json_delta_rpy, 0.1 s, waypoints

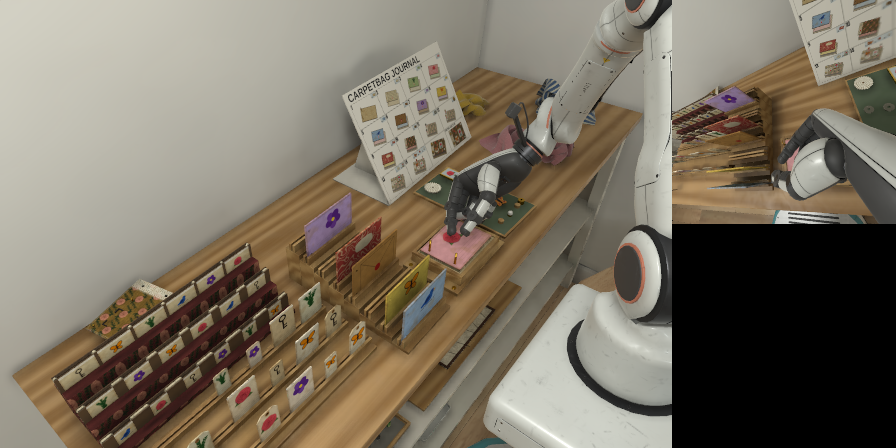R 437 -167 927, -20 86 -47, 84 -10 -53, 4, tips 21 48 177, 22 84 178, 9 62 105, -14 57 94, -31 56 84. Base. Camera 62 594 1634, 53 -55 -65, -74 -67 -3

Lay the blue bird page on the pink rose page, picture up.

{"arm": {"position": {"x": -6.2, "y": 16.1, "z": -2.2}, "rotation": {"roll": -1.1, "pitch": -6.0, "yaw": 0.0}, "thumb": {"thumb_x": 0.0, "thumb_y": 0.1, "thumb_z": 0.0}, "index": {"index_x": -0.3, "index_y": 0.7, "index_z": -0.1}, "middle": {"middle_x": -0.1, "middle_y": 0.6, "middle_z": -0.7}, "ring": {"ring_x": 0.0, "ring_y": 0.0, "ring_z": -0.9}, "little": {"little_x": 0.1, "little_y": 0.8, "little_z": -0.2}}, "base": {"forward": 0.3, "left": -0.5, "turn_left": 0.0}}
